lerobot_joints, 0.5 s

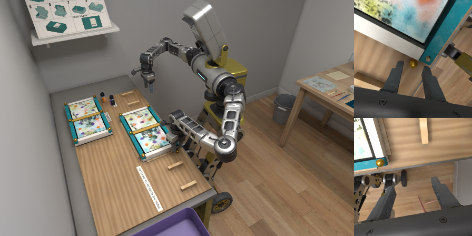R joints 74 79 -71 128 -91 94 39, 329 -309 133, 0 0 -100, 17 -99 0, 66. L joints 68 53 -84 128 -107 89 5, 327 177 48, 0 0 -100, -94 -35 0, 35. Torso joints 403. Base. Camera 643 959 944, -29 -72 -63, -92 38 -1
{"right_j1.pos": 73.7, "right_j2.pos": 79.1, "right_j3.pos": -71.1, "right_j4.pos": 128.1, "right_j5.pos": -90.5, "right_j6.pos": 94.3, "right_j7.pos": 38.6, "right_grip.pos": 60, "left_j1.pos": 68.3, "left_j2.pos": 53.1, "left_j3.pos": -83.7, "left_j4.pos": 128.2, "left_j5.pos": -107.2, "left_j6.pos": 89.3, "left_j7.pos": 4.9, "left_grip.pos": 32, "t1.pos": 402.8, "forward.pos": 0.0, "left.pos": 0.0, "turn_left.pos": 0.0}

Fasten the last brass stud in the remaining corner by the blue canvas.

{"right_j1.pos": 73.7, "right_j2.pos": 79.1, "right_j3.pos": -71.1, "right_j4.pos": 128.1, "right_j5.pos": -90.5, "right_j6.pos": 94.2, "right_j7.pos": 38.6, "right_grip.pos": 60, "left_j1.pos": 65.7, "left_j2.pos": 52.5, "left_j3.pos": -85.4, "left_j4.pos": 126.6, "left_j5.pos": -110.8, "left_j6.pos": 87.0, "left_j7.pos": 4.5, "left_grip.pos": 32, "t1.pos": 402.8, "forward.pos": 0.0, "left.pos": 0.0, "turn_left.pos": 0.0}
